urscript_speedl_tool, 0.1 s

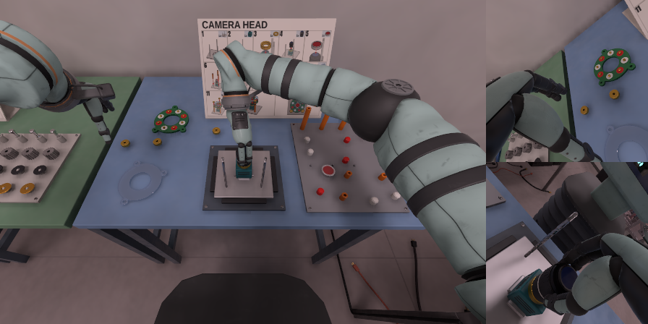R 3 407 315, 1 100 0, 8 0 -100, 35, tips 12 14 104, 20 62 106, 5 62 105. L -285 303 316, 0 100 0, 34 0 -94, 81, tips 13 10 103, 18 -89 104, 3 -90 105. Base. Head 0 48. Camera 509, 0 82 58, 100 0 0

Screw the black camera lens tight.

speedl(in_tool([0.000, 0.000, 0.000, 0.00, -0.01, 2.04]), a=5) # right
rq_move(193) # right
set_thumb([0.000, 0.000, 0.000]) # right
set_index([0.000, 0.000, 0.000]) # right
set_middle([0.000, 0.000, 0.000]) # right
speedl(in_tool([0.000, 0.000, 0.000, 0.00, 0.00, 0.00]), a=5) # left
rq_move(0) # left
set_thumb([0.000, 0.000, 0.000]) # left
set_index([0.000, 0.000, 0.000]) # left
set_middle([0.000, 0.000, 0.000]) # left
set_base([0.000, 0.000, 0.00])
set_head([0.00, 0.00])
